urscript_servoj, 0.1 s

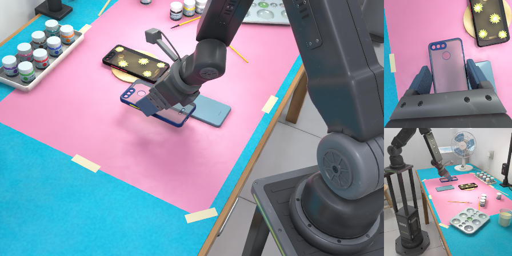R joints -10 43 116 121 23 30, 411 159 65, 45 42 -79, 68 -73 -1, 73. Camera -291 363 768, 62 -26 -74, -32 -95 7
servoj([-0.1705, 0.7534, 2.0297, 2.1053, 0.4045, 0.5256])
rq_move(56)

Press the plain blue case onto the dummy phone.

servoj([-0.0447, 0.7587, 2.0205, 1.9132, 0.4500, 0.5789])
rq_move(93)
